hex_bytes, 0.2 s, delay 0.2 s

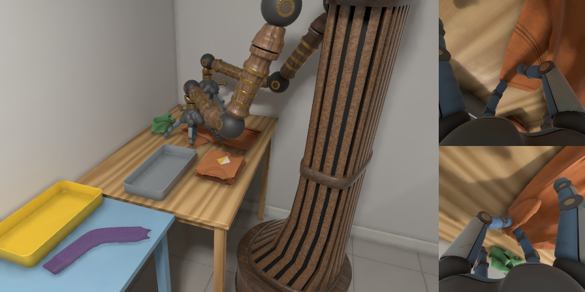R -57 691 1765, 0 100 0, -37 0 -93, 1, tips 0 -12 174, 116 0 177, 0 9 172, -123 0 175. L -125 758 1489, 0 100 0, 12 0 99, 40, tips 0 30 179, 146 0 157, 0 -30 179, -146 0 157. Base. Camera 1580, 1 47 88, 100 -2 0

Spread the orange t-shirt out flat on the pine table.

7F474C8177FB806865FFF8008008008008008008008008008008008008327DE7FB7E780C867CBA800800800800800800800800800800800800800800800
